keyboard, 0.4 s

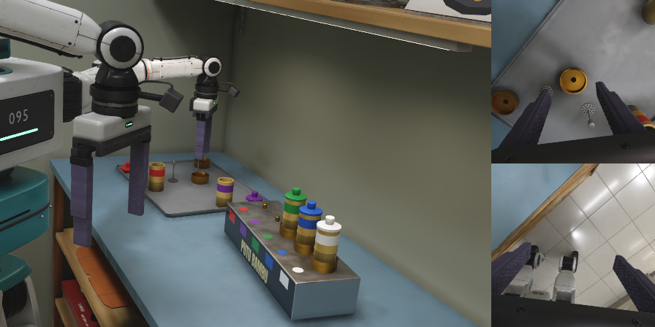R -164 376 879, 0 100 0, -38 0 -92, 128. L -79 537 1831, 0 100 0, -15 0 -99, 70. Base. Camera 637, 3 29 96, 100 -9 0

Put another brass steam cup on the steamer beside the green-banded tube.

L> f37
